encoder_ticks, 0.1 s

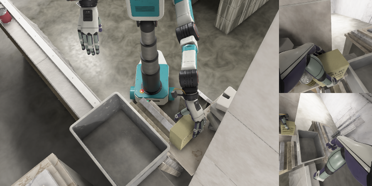R joints 128 21 -80 53 -96 98 -148, 590 -133 1578, 0 0 -100, 100 0 0, 93, tips 15 -10 122, 21 103 119, 4 105 123, -13 105 119, -28 101 98. L joints 85 8 -25 28 15 -68 62, 818 225 1281, 34 -37 -87, -68 -73 5, 91, tips 15 5 122, 21 -101 120, 4 -101 123, -12 -100 119, -28 -99 100. Torso joints 565. Camera 1244 135 2361, -48 -10 -87, -7 99 -8
3502,2284,1135,2653,960,3163,365,93,15,-10,122,21,103,119,4,105,123,-13,105,119,-28,101,98,3020,2144,1768,2369,2216,1273,2756,91,15,5,122,21,-101,120,4,-101,123,-12,-100,119,-28,-99,100,565

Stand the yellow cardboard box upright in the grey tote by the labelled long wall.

3502,2283,1134,2651,959,3163,364,93,15,-10,122,21,103,119,4,105,123,-13,105,119,-28,101,98,3021,2143,1768,2367,2217,1274,2755,86,15,2,122,21,-101,120,4,-97,123,-12,-95,119,-28,-97,101,565
